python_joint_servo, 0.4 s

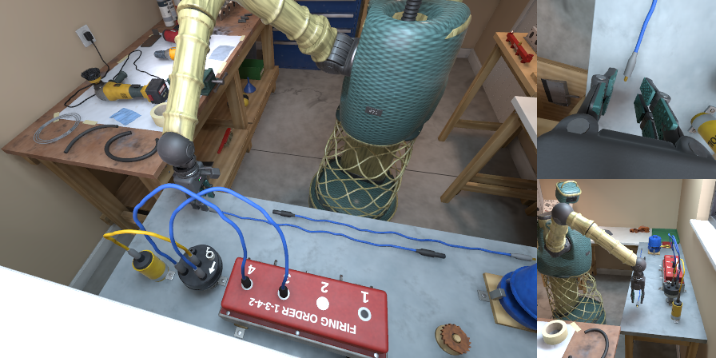R joints 139 27 14 93 -37 -54 90, 800 -353 888, 0 0 -100, 96 28 0, 40. Torso joints 503. Base. Camera 1038 97 1536, -49 -37 -79, -52 85 -8
arm.servo_j([2.421, 0.466, 0.240, 1.615, -0.643, -0.941, 1.579])
arm.gripper.move(0.040)
torso.move(0.503)
base.move(0.000, 0.000, 0.000)

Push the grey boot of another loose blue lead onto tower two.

arm.servo_j([2.388, 0.420, 0.239, 1.664, -0.638, -0.859, 1.664])
